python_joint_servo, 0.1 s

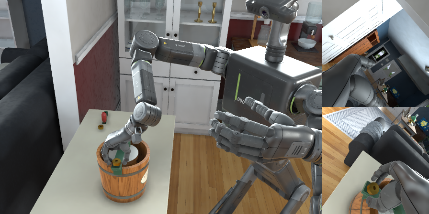R joints 106 25 -122 98 65 -78 117, 529 -161 239, -1 -1 -100, 78 -63 0, 38, tips 14 21 125, 24 74 125, 6 73 126, -10 41 62, -22 39 57. L joints 52 38 13 101 84 -64 72, 504 303 679, 25 -96 16, -96 -27 -11, 96, tips 15 12 123, 21 -106 124, 4 -106 125, -13 -107 122, -28 -104 102. Torso joints 336. Base. Camera 897 631 964, -49 -71 -50, -83 55 4
right.servo_j([1.854, 0.440, -2.136, 1.709, 1.140, -1.353, 2.050])
right.gripper.move(0.038)
right.move_thumb(0.014, 0.021, 0.125)
right.move_index(0.024, 0.074, 0.125)
right.move_middle(0.006, 0.073, 0.126)
right.move_ring(-0.010, 0.041, 0.062)
right.move_little(-0.022, 0.039, 0.057)
left.servo_j([0.907, 0.656, 0.227, 1.758, 1.462, -1.120, 1.260])
left.gripper.move(0.096)
left.move_thumb(0.015, 0.012, 0.123)
left.move_index(0.021, -0.106, 0.124)
left.move_middle(0.004, -0.106, 0.125)
left.move_ring(-0.013, -0.107, 0.122)
left.move_little(-0.028, -0.104, 0.102)
torso.move(0.336)
base.move(0.000, 0.000, 0.000)

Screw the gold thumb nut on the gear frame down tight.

right.servo_j([1.885, 0.589, -2.180, 1.820, 0.986, -1.035, 1.671])
right.move_thumb(0.015, 0.020, 0.125)
right.move_middle(0.006, 0.073, 0.125)
right.move_ring(-0.010, 0.041, 0.063)
right.move_little(-0.021, 0.039, 0.060)
left.servo_j([0.901, 0.654, 0.229, 1.758, 1.463, -1.119, 1.257])
torso.move(0.338)
